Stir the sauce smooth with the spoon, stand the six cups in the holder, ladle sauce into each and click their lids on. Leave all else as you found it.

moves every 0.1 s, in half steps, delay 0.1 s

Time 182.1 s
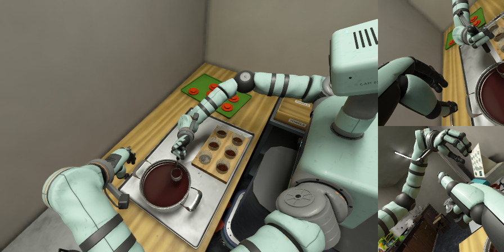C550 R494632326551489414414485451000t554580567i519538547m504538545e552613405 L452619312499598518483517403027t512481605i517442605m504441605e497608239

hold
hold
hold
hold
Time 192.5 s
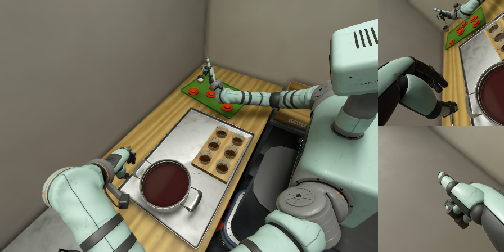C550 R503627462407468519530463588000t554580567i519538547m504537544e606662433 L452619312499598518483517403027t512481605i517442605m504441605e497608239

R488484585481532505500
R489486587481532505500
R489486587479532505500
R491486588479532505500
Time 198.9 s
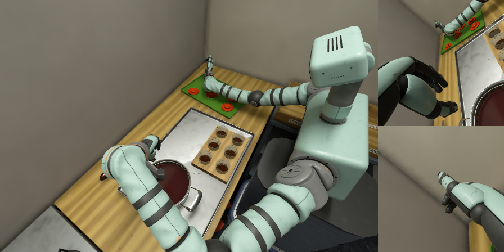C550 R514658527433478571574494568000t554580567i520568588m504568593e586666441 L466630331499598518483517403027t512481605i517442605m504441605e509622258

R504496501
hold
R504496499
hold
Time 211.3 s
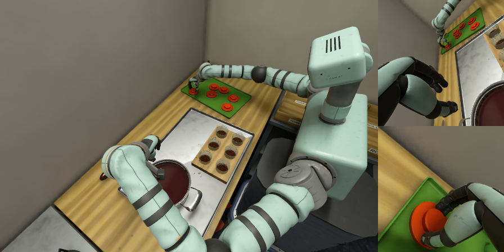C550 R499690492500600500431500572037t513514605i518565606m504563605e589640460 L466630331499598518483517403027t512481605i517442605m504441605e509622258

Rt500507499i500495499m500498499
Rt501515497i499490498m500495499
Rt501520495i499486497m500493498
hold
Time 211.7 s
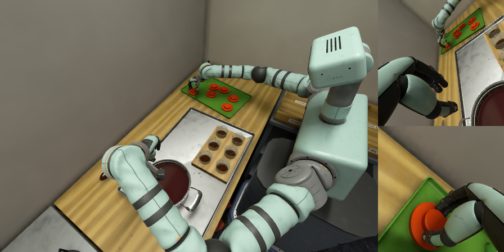C550 R499690492500600500431500572034t513515605i518562605m503562605e589641460 L466630331499598518483517403027t512481605i517442605m504441605e509622258

R504494501t501520495i500485497m500491498
R504484501m501491498
R502466498
R504440488500498500500t501519496i499487497m501492498
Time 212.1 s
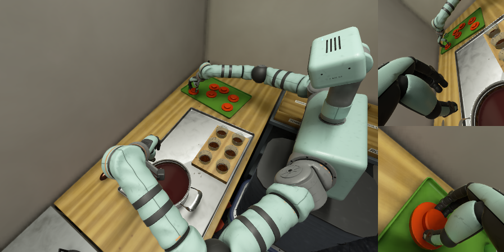C550 R499688492500600500431501572033t513516604i518561605m503561605e589639460 L466630331499598518483517403027t512481605i517442605m504441605e509622258

R507428471500494502500t501517496i499489497m500493498
R510444439500488500500t501514497i499491498m500494498
R513468409500482500500t501512498i499492499m500495499
R516480395500480500500t501511498i499493499e515498509
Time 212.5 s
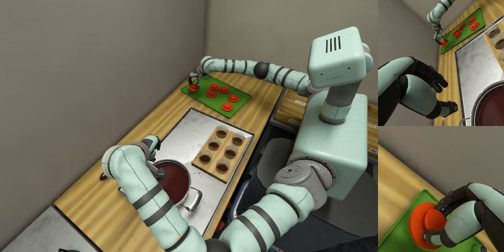C550 R500675479500600501425499566033t513515604i518561605m503561605e593636464 L466630331499598518483517403027t512481605i517442605m504441605e509622258

R516484393498482500500t501512498e508496503
R514484393498482500500t500512498e498498500
R514486395498480500500t500511498
R514486395498480498500
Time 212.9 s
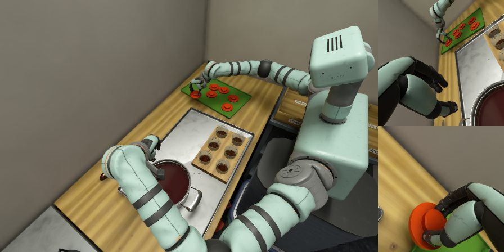C550 R503673458499600501417499556034t513515604i518561606m503561605e595636465 L466630331499598518483517403027t512481605i517442605m504441605e509622258

R514486393498480498500
R514488393498478500500
R514488393498476500500t500513498
R514492395498474500500
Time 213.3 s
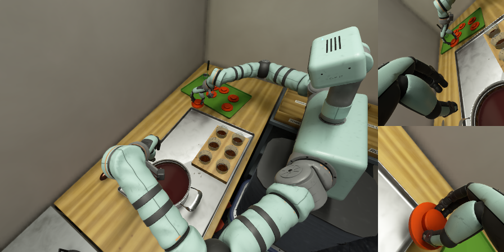C550 R505670435500600500409500542034t513515604i518561606m503561605e590635462 L466630331499598518483517403027t512481605i517442605m504441605e509622258

R514496395500472500500
R514496395500472500500
R514494395498474500500
R514494395498474500500
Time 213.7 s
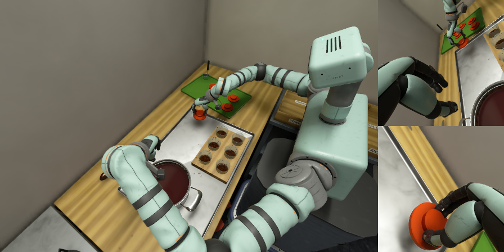C550 R507670412500600501403500522034t513515604i518561606m503561605e583636456 L466630331499598518483517403027t512481605i517442605m504441605e509622258

R512494394498472500500
R512494394498472500500
R514496395500472500500
R514496395500472500500
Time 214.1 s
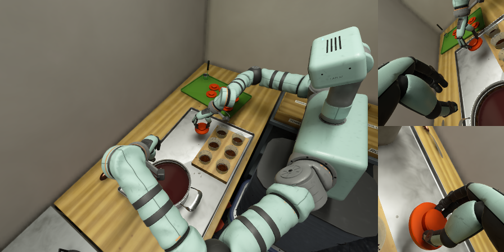C550 R509669388500600500400500502034t513515604i518561606m503561605e574637447 L466630331499598518483517403027t512481605i517442605m504441605e509622258

R513496397498474500500
R512494403498476500500
R512494415500478500500
R510494441500484502500
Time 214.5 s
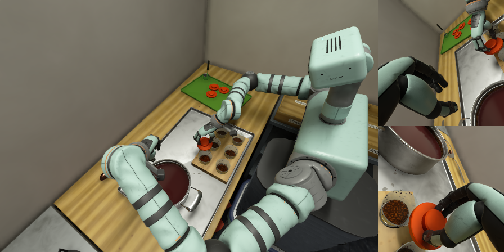C550 R511669365501600501402501482034t513515604i518561606m503561605e567636434 L466630331499598518483517403027t512481605i517442605m504441605e509622258

R506496464498490502500
R504498487
hold
hold
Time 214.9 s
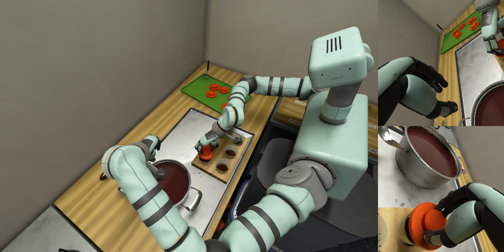C550 R512669359500600500403500476034t513515604i518561606m503561605e565637432 L466630331499598518483517403027t512481605i517442605m504441605e509622258

hold
hold
Rt499512498i500492498m501495498
hold
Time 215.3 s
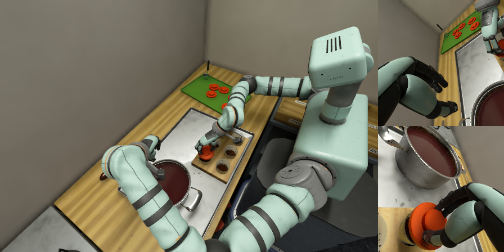C550 R512669359500600500403500476034t513515604i518561606m503561605e565637432 L466630331499598518483517403027t512481605i517442605m504441605e509622258

hold
Rt501515497i499491498m500494498
R502506500t501518496i499490497m500493498
R500518498t502519496i499489497
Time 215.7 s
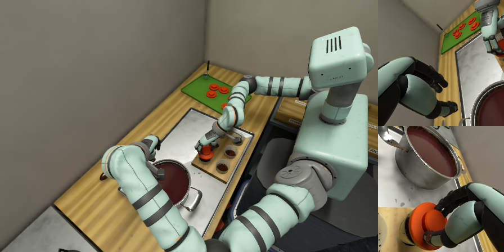C550 R512670359500600500403500476033t512515604i518561605m503561605e566637432 L466630331499598518483517403027t512481605i517442605m504441605e509622258

R500522498
R500522498t502519496
R502522500
R502522500
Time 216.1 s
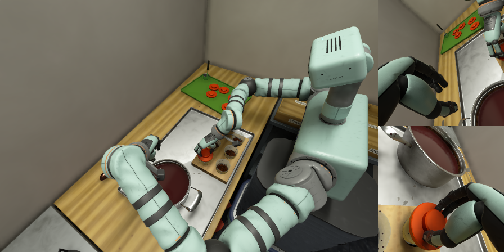C550 R511675358500600500403500476033t512515604i518561605m503561605e566641431 L466630331499598518483517403027t512481605i517442605m504441605e509622258

R504520501
R504522501
R502522500t502521495i500487497
hold
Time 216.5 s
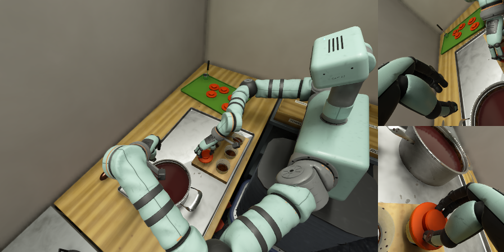C550 R511676358499600500403499476033t512515604i518561605m503561605e567642431 L467630331499598518483517403027t512481605i517442605m504441605e509622258

R502514500
R502504500
R502488500
R504470501
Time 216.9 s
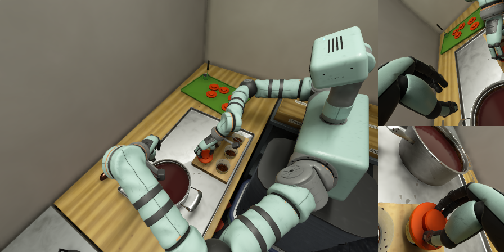C550 R511676358500600500403500476033t513515604i518560605m503560605e566641431 L466630331499598518483517403027t512481605i517442605m504441605e509622258

R504464501
R506472501
R504482501t501519496i499488498
R502492500
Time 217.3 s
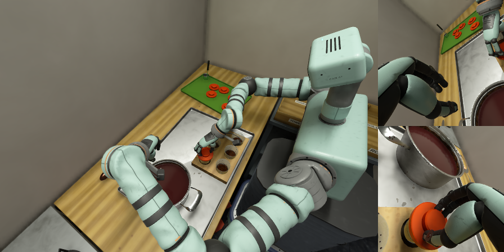C550 R511671358500600500403500476033t513515604i519561605m503561605e565638431 L466630331499598518483517403027t512481605i517442605m504441605e509622258

hold
Rt501517497i499490498
Rt501515497m500494499
Rt501514498i499491498m500495499
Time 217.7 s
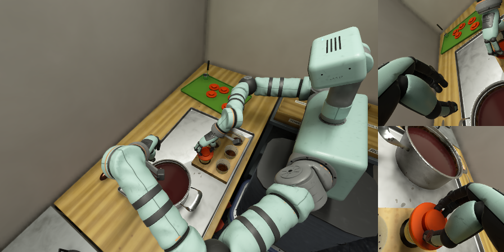C550 R511671358500600500403500476033t513515604i518561606m503561605e565638431 L466630331499598518483517403027t512481605i517442605m504441605e509622258

Rt501513498i499492498
hold
Rt501512498i499493498
Rt501513498
